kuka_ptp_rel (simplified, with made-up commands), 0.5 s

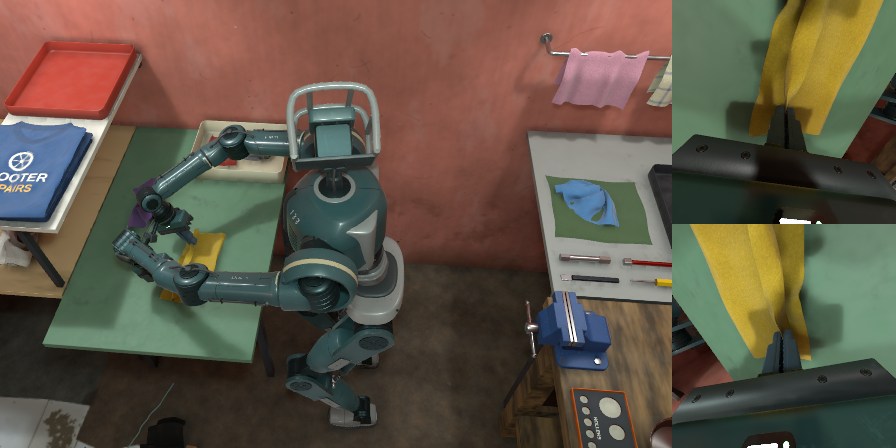R joints 80 15 -97 56 104 -95 -46, 494 -105 826, -42 2 -91, 91 -6 -42, 2. L joints 82 0 -104 38 110 -95 -58, 512 53 824, -42 2 -91, -91 7 42, 2. Torso joints 363. Base. Camera -60 918 2274, 6 -61 -79, -100 -8 -1

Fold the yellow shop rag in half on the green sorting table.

R: PTP_REL {A1 -0.15, A2 -0.56, A3 -0.09, A4 -0.91, A5 0.01, A6 -0.30, A7 -0.24}
R: GRIP(0.8)
L: PTP_REL {A1 -0.37, A2 -0.88, A3 -0.03, A4 -1.87, A5 0.04, A6 -0.64, A7 -0.81}
L: GRIP(2.1)
